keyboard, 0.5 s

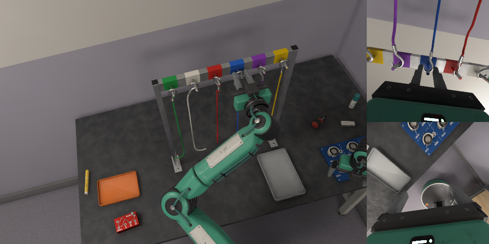R 494 1141 474, 0 100 0, 93 0 -37, 110. L 107 782 696, -24 1 97, -97 -1 -24, 28. Camera 1365, -8 83 56, 99 10 0

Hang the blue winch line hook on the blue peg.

L> a1 f3 w2 z16
